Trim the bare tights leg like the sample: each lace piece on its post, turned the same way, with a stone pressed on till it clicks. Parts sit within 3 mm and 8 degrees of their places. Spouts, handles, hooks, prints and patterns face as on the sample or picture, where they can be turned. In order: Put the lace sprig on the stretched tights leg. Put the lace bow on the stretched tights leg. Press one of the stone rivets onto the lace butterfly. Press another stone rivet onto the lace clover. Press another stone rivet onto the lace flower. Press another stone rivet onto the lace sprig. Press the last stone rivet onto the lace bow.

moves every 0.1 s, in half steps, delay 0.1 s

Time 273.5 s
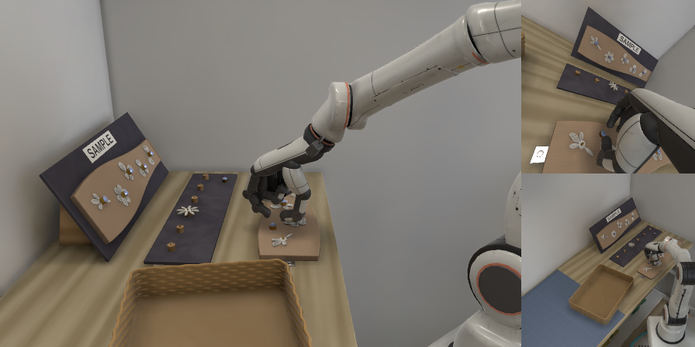C521 R511613476498600501413498549009t524545655i526588657m508562606r486557594l470555585e601508389

R499500494t501503499i500497499m500500499r500500499
R500500487500502500500t500502500i500498500
R502500478500506500500t500502499i500497499l500500499
R501500470500508500500t500500501i500499500m500500501l500501500
R499500459502510501500t500501499i500498499m500501500l500500499
R500502452500510500500t500499500i500500501m500500501r500500501l500500501
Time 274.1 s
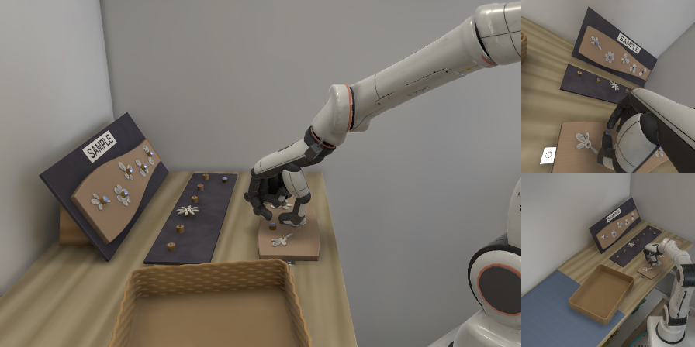C521 R511613472498600501415498552004t524548654i525585656m509561605r486557593l470555584e604508386

R500502452500510500500
R501504457500510500500m500500501
R499506466500508500500
R500510474i500500499
R498516486498502499500
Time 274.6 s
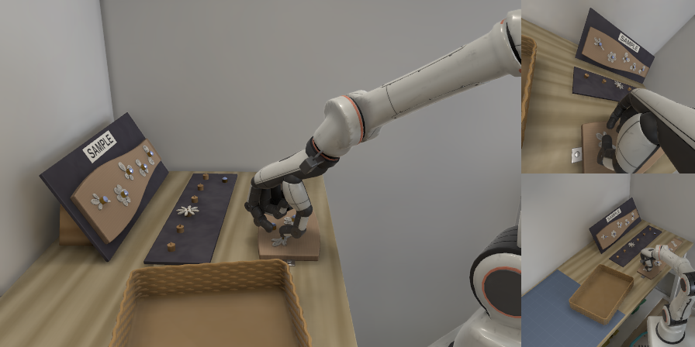C521 R511614460498600502420497560005t524547654i525586657m509561605r486557594l469555585e612510380

R499520494
R500518497
R501514498
R500506500500498500500
R500502500500494500500
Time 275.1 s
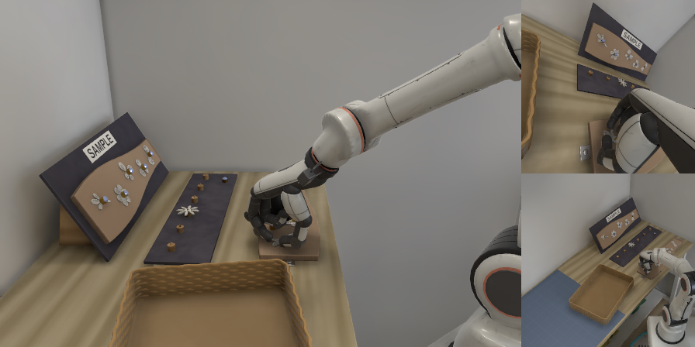C521 R511619458498600501421498561005t524547654i525586656m509561605r486557594l469555585e611509381

R501500498500490500500
R504500498500488500500
R504500498500486500500t500500501
R502500497500484500500
R501500498500484500500t500500501
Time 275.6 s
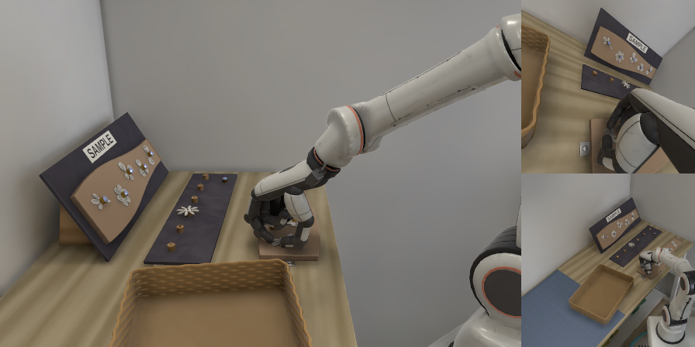C521 R511619458498600501415498553005t524548654i525586656m509561605r486557594l469555585e610509381

R502500497499486502500
R504500498499486502500
R503500500500486500500
R501500498500486500500t500499501
R501500498500486500500
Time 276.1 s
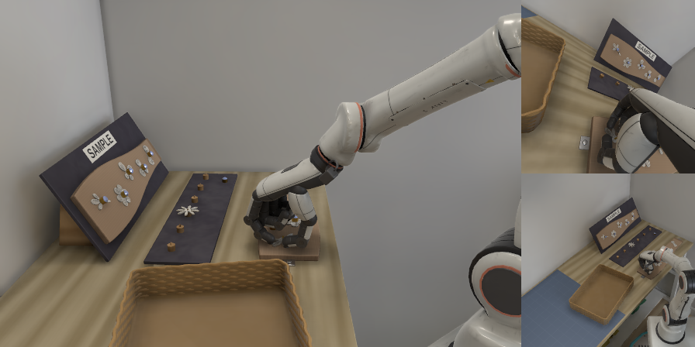C521 R512619458498600501409497540004t524549654i525586656m509561605r486557594l469555585e609509381

R504502498500484500500
R503502500498486499500t500499501
R503500500497488500500t500498501i500499500
R501500498499488502500
R501502498500492500500
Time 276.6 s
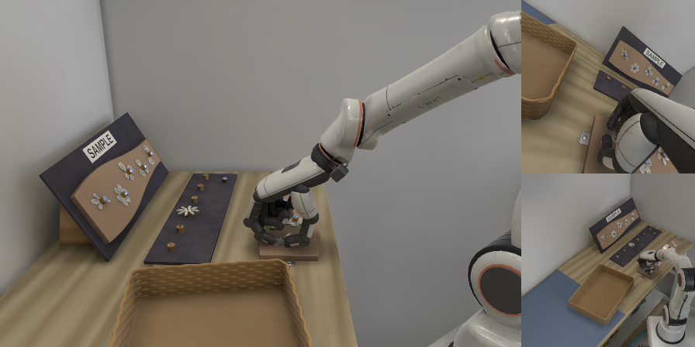C521 R512619457498600501404498528004t524548655i525586656m509562606r486557594l469555585e606509383

R501502498500496500500
R501502498500498500500
hold
hold
hold
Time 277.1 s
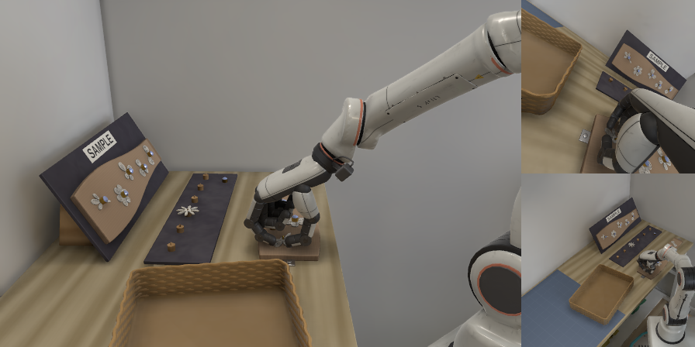C521 R513619457498600501403497523005t524548655i525586657m509562606r486557594l469555585e606508383

R500498500
R500494500t500496501i499502500
R500486500t500495500
R500480500t500498500
R499480504500502500500t500500499
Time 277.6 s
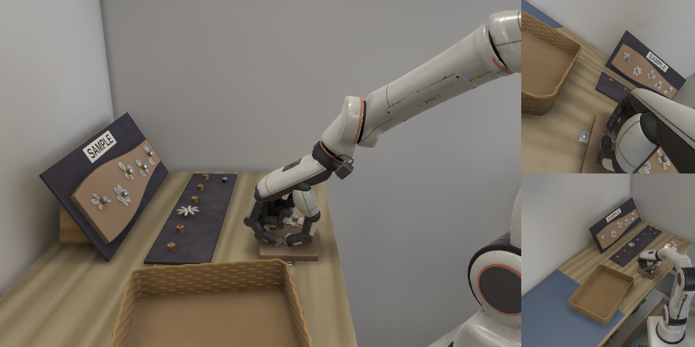C521 R513618457498600501403497523009t524545655i525587657m509562606r486557594l469555585e606509383

R497482510500506500500
R497488520500510500500t500501500
R496494528500512500500t500501500
R496498535500516500500
R495496542500518500500
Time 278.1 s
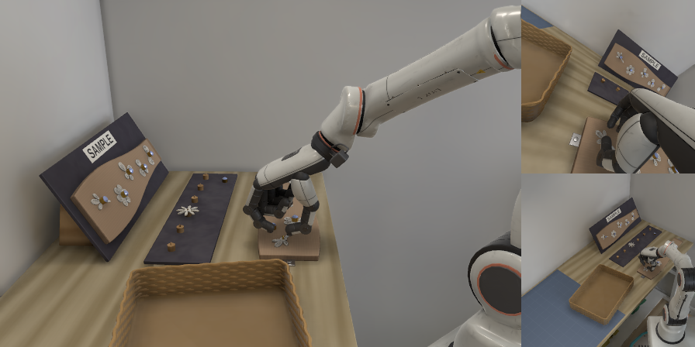C521 R512614461497600501405497530009t524545655i525588657m509562606r486557594l469555585e606508383

R494496543500518500500
R494496543501520498500
R496496535503516500500
R497498526503512500500
R498498519503508500500
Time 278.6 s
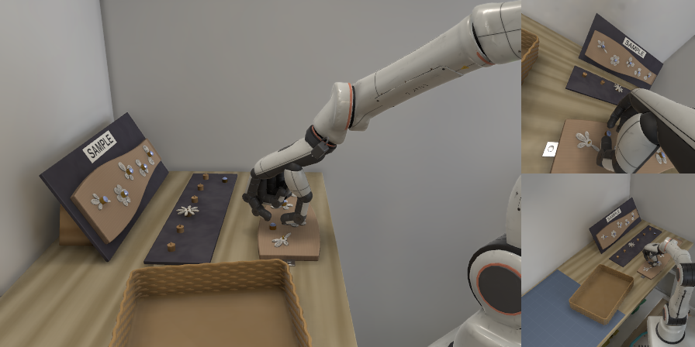C521 R511613473498600500411498545009t524545655i525588657m509562606r486557594l469555585e602508388

R497498510502506501500
hold
R500500500
hold
hold
R498504499
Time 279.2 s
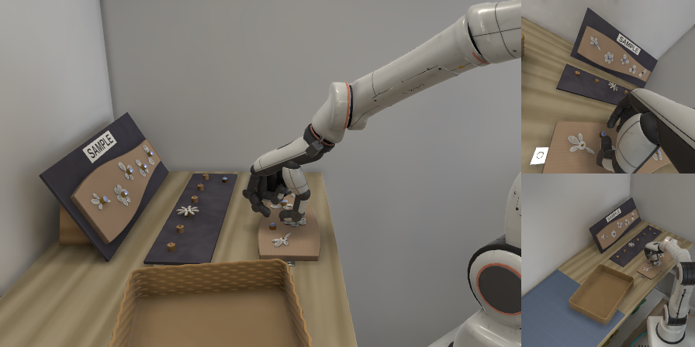C521 R510613476498600501413497549009t524545655i525588657m509562606r486557594l469555585e601508389

R496508502
R495516503
R493520505501500498500
R496518502
R500512500
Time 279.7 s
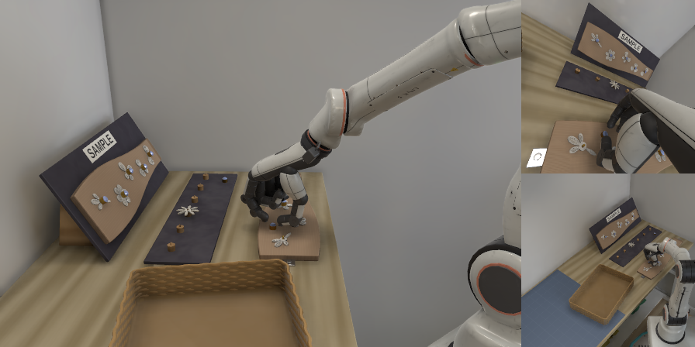C521 R509617477498600501413498549009t524545655i525588657m509562606r486557594l469555585e599507391

R501506498
hold
hold
Rt500503500i500497500
Rt500505500i501495500
Ri501495500
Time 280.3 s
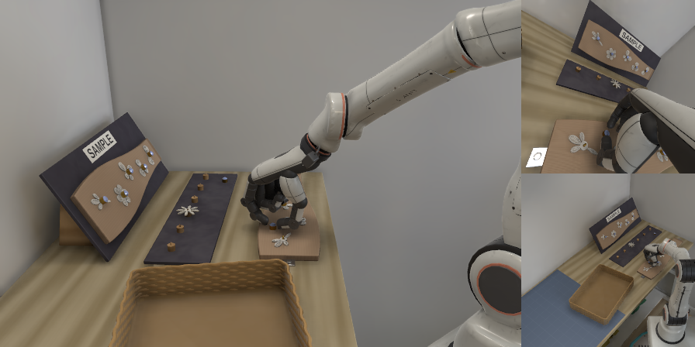C521 R509618477498600502413498549006t524547655i525587657m509562606r486557594l469555585e599507392

Rt500503500i501495500
Rt500503500i500495500
Ri500495500
Rt500503500i500494500
Rt500500499i500499499
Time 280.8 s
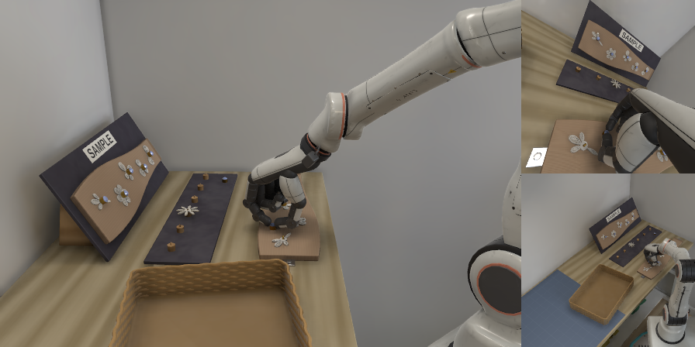C521 R509618477498600502413498549000t524551655i526580658m509561605r486557594l469555585e599507392

Rt501502498i501497497m500500498r500501498l501500498
Rt501505497i501495496m500499495r500500496l501501496
Rt501506497r500500496
Rt500506498m500500495r500500496l501501496
Rt500504498i500497499m500500495r500500496l501501496
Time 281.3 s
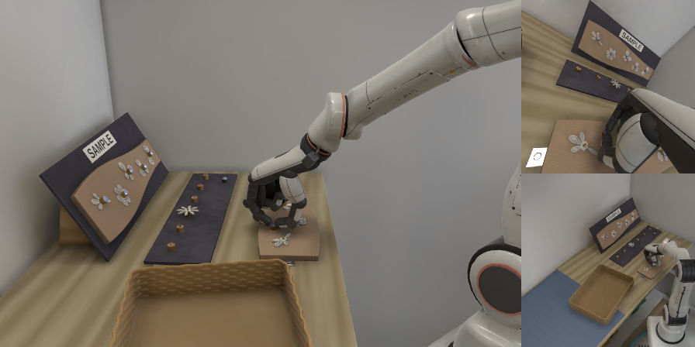C521 R509618477498600502413498549000t525551655i526579656m509561601r486557590l470556581e599507392

Rt500503499r500500496
Rm500501496r499501496l500500497
R500498500l500501498
R501492498r499502498
R503486492
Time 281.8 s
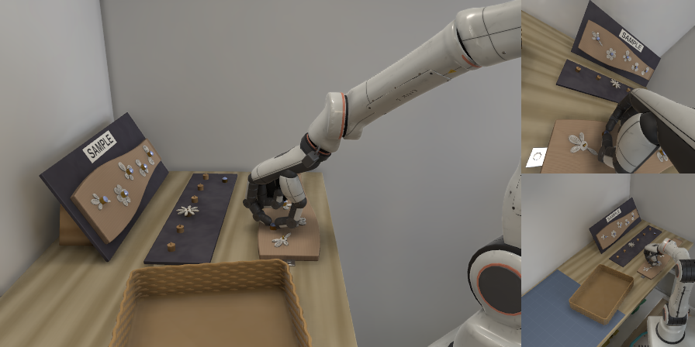C521 R509618477498600502413498549000t524551655i526579657m509562594r486558585l470558576e599507392

R509480476
R514480460
R517484452
R520490452t500504498
R514496463m500501499r500501499l500500499
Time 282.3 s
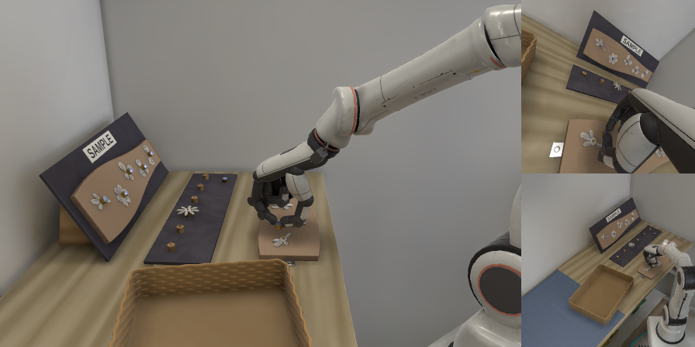C521 R512613468498600502413497549000t524551655i526579657m509562594r486558584l470558576e605508384

R509498476t501505498i501496498m500501497r500502498l500500498
R503500490i501495498m500501497r500501497l500501497
Ri501496498m500501497r500501497
Rt500503499i500498499m500500499r500501499l501500499
Rm500500501r500500501l501499501
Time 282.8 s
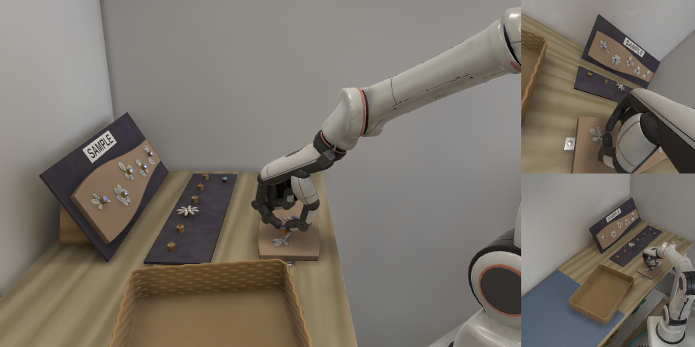C521 R514613464498600502413498549000t525551655i526579657m509564591r486560581l469559573e610509380

Rm500499503r500499502l501499502
R501504498m500499503r500499502l501499503
R500508497
R500510497
R500512500
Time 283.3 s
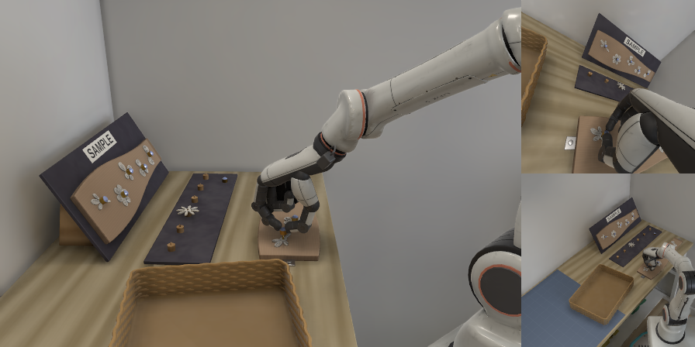C521 R514614464498600502413498549000t524551655i526580657m509562594r486559584l470558576e609509380

R500512500
R500508500499500502500
hold
Rt501503498i501496498m500500501
R500502497m500501500l500500499
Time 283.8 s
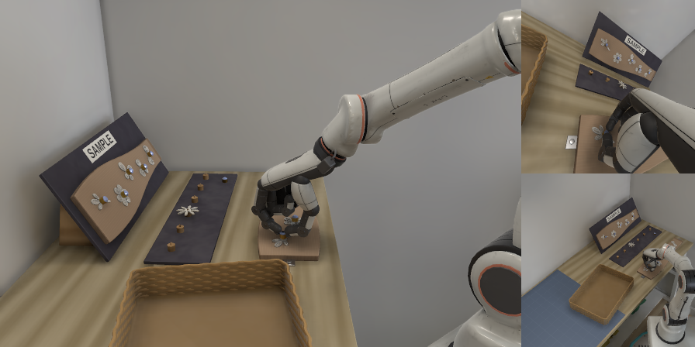C521 R514616464498600501413497549000t524552655i526580657m509562594r486559584l470558576e608509381

Rm500501499r499501499
Rt501505498i501494498
R501504498t501510496i502490495
R501506498t502515493i503485492m500500499r500500499l501501499
R500510500t502517491i503483490m500500498r500501498l500501498
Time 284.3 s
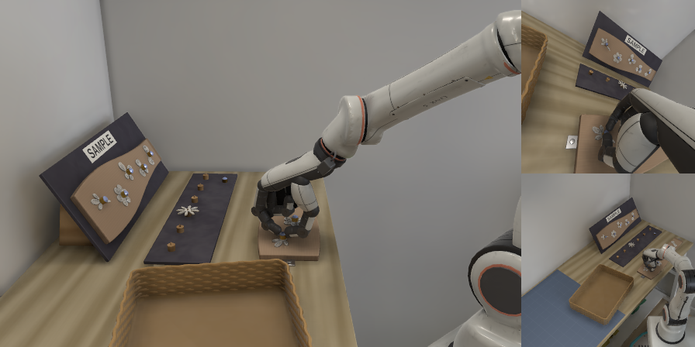C521 R514617464498600501413497549000t525552655i526580657m509563593r485560583l469558575e608509381

R498512499i503482490m500500497r500501497l500501498
R498516499
R500520500m500501498
R501522498t502518492
R501526498
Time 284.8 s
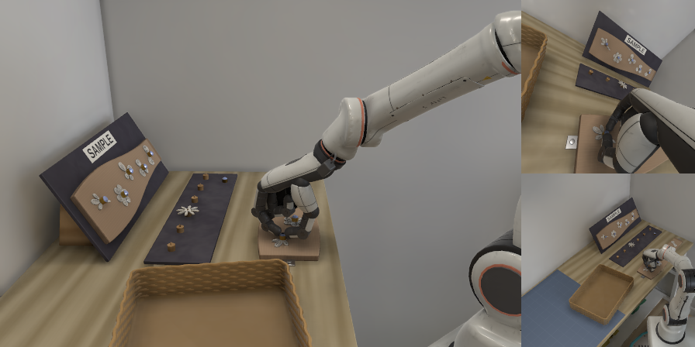C521 R514618464497600501413497549000t524550654i526579656m509564589r486561580l469559573e607509382

hold
hold
R501520498
R501516498
R501508498
R501502498
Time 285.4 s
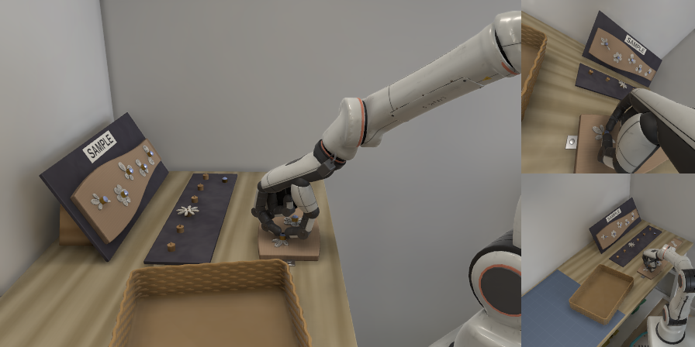C521 R514618464497600501413497549000t525550654i526579656m509564589r486561580l469559573e607509382

R501498498
R501494498
hold
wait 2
R500494500
hold
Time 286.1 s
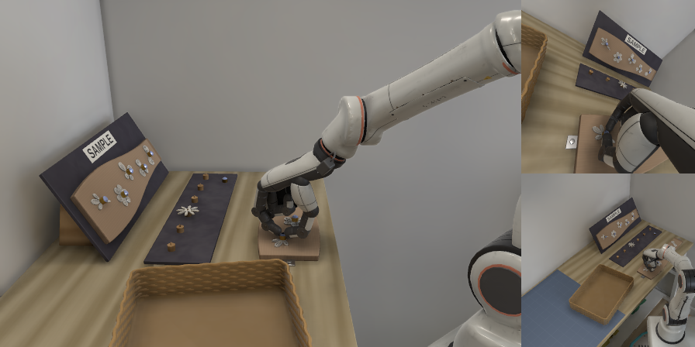C521 R514617464498600501413498549000t524552655i526579658m509564589r486561580l469559573e608509381

hold
R501496498t501509496i502491495
R501498498t500500499i500500499
Rt500499500i500501500
R498500499t500498500i500502500
Rt500497500i500503500
Rt500495500i499505500m500499503r500499502l500499502
Rt500497499i499504499m500498509
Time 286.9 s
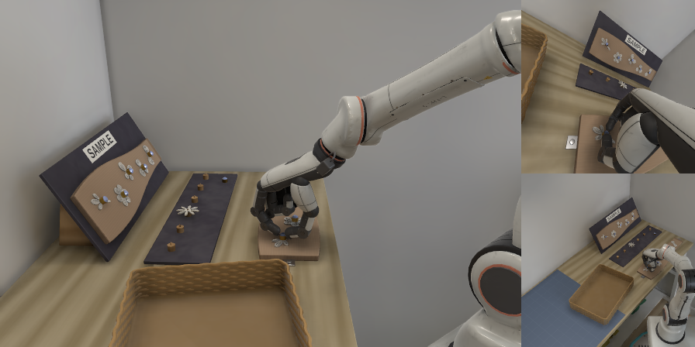C521 R514617464498600501413497549003t524549655i526582658m509564589r486561580l469559573e608509381

Rt500499499m500497511r500497509l501497507
R501498498m500499510r500500506l501499505
R500490500t500498500i500503500m499500507r500499504
R499482504m499500503r500500503l501500502
R492470519500498500500m500500503l501500502
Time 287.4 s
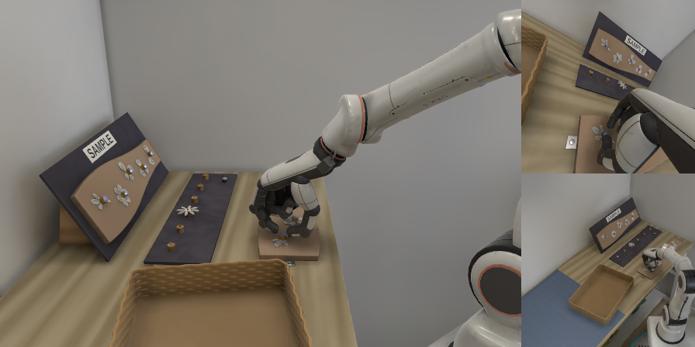C521 R514616464498600501413497549007t524546655i525587657m509561603r486558588l469557579e608509381

R483466538r500500503l500500502
R472472562500496497500r500500503l500500502
R464484581500494500500m500501501l500500502
R459492595500494500500r500499502
R458498599500496500500l501499502
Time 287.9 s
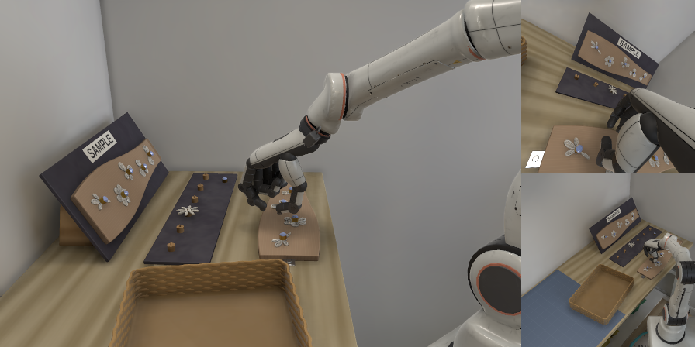C521 R507609479498600501411498546009t524545655i525589657m509562605r486558593l469556583e600508390

R457500601502496501500
R458500599503494502500
R459498598503494502500
R458498599503496502500
R456500598502496501500
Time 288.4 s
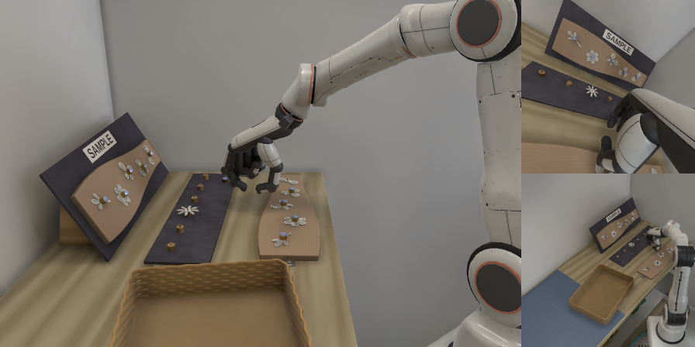C521 R496609506499600500409499541009t524545655i525589657m509562606r486557594l470555585e584511413

R456498598502494501500
R458498599503494502500
R458498599502496504500
R459500595503496502500
R461504592503494502500
